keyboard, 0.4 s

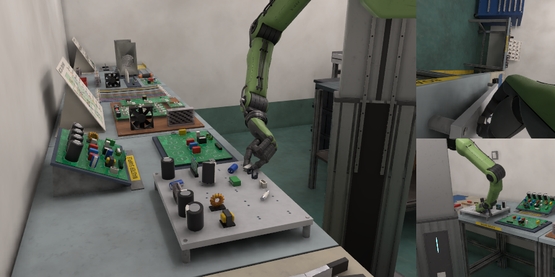R 107 401 931, -57 55 -61, 72 0 -69, 1, tips 15 36 124, 16 59 125, 7 44 66, -10 41 57. Base. Camera 414, -1 33 94, 100 2 0

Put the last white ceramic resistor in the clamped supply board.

> r20 w1 i5 q2 l6 x1 middle 0 1 -3 ring 0 1 -1
